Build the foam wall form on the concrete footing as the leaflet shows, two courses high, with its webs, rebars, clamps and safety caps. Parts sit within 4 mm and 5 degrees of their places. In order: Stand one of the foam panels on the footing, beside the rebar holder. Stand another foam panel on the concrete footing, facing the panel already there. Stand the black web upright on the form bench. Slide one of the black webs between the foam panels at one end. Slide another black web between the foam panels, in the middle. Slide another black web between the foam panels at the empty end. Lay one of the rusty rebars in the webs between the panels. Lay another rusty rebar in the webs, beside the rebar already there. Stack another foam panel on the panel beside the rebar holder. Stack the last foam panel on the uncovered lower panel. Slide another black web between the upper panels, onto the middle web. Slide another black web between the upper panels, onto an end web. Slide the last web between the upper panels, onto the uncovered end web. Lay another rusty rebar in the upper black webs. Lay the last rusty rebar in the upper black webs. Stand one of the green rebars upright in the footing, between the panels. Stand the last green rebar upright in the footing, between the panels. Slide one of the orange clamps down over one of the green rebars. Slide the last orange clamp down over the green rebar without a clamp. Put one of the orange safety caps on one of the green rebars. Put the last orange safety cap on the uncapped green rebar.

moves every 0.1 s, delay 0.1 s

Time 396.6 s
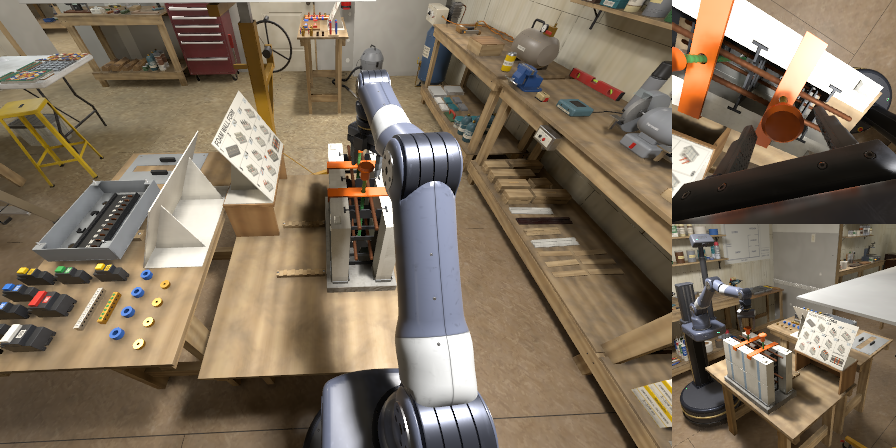C548 R523619417501600500574500433075e532557332 E499548

R501471490
R502470482
R503471472
R504474466
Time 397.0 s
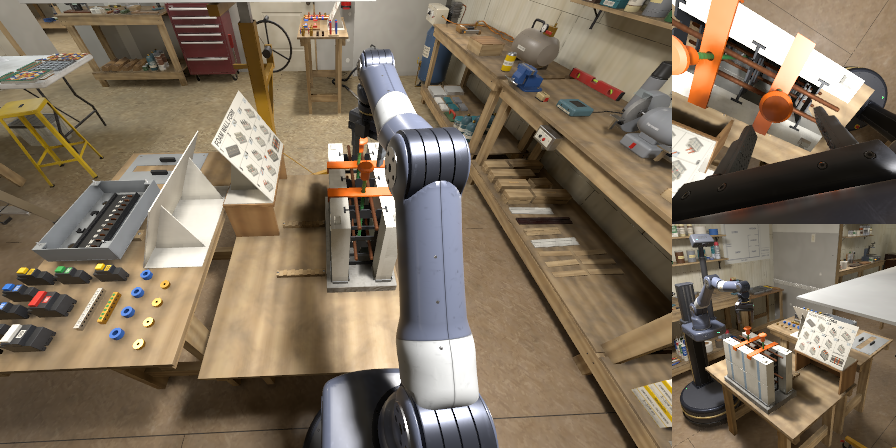C548 R523606411501600501574500433075e533549325 E499548

R504478468
R503484474
R502490482
R501493488
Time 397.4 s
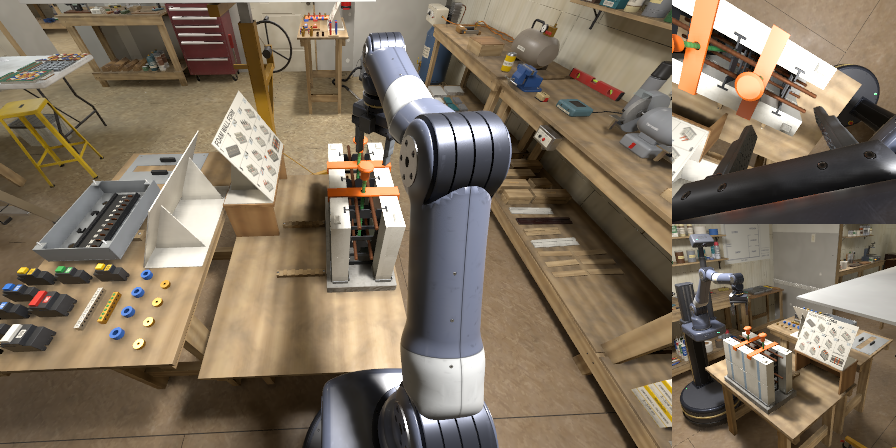C548 R524598399501600501574500433075e534541314 E499548

R501496494
hold
hold
hold
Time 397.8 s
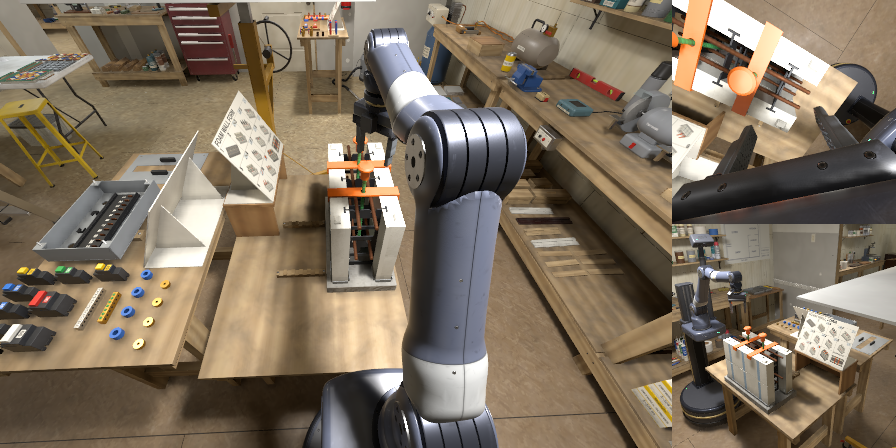C548 R525597397501600501574500433075e534540313 E499548

hold
hold
hold
hold
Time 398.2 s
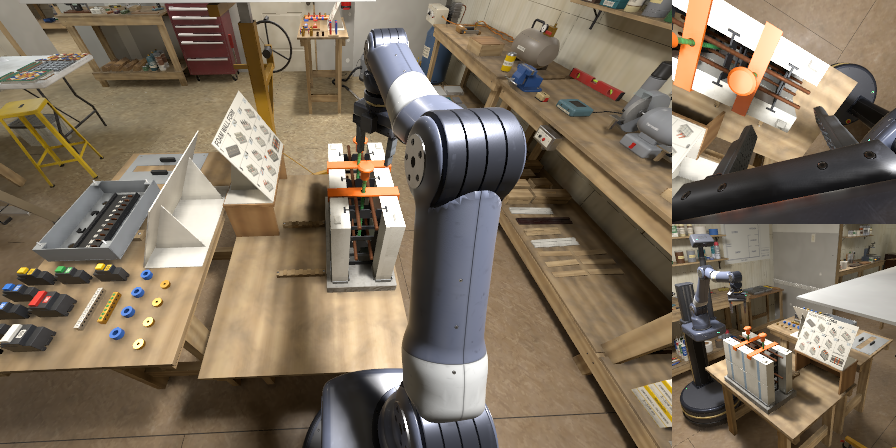C548 R525597397501600500574500433075e534540313 E499548

hold
hold
hold
hold
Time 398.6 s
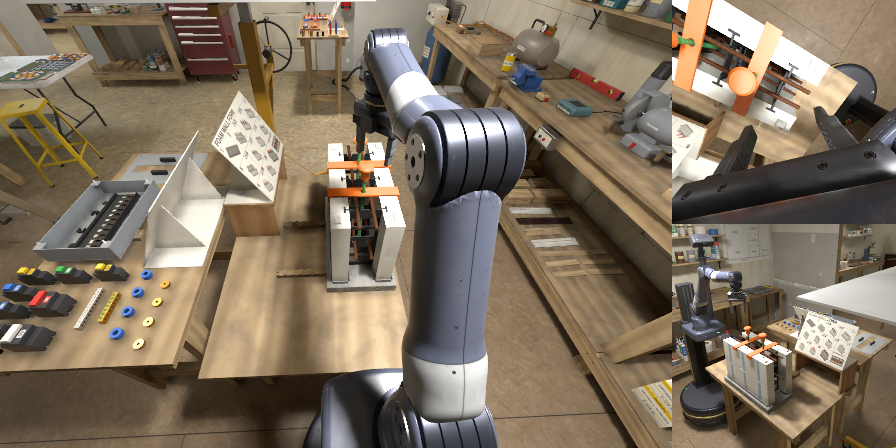C548 R525597397501600500574500433075e534540313 E499548

done
